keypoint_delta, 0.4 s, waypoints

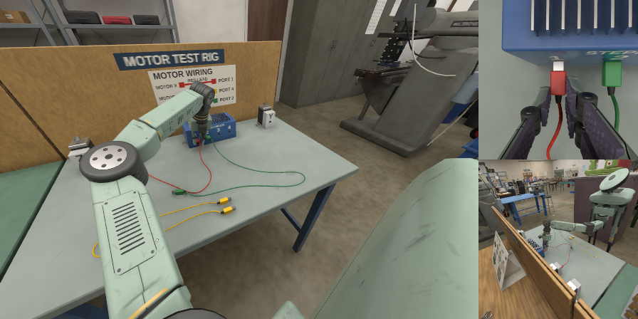R -192 401 647, -25 93 25, 88 12 45, 17. Base. Camera 1340, 0 62 78, 100 0 0

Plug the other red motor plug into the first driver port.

R499500503514502509484498494 B500500500
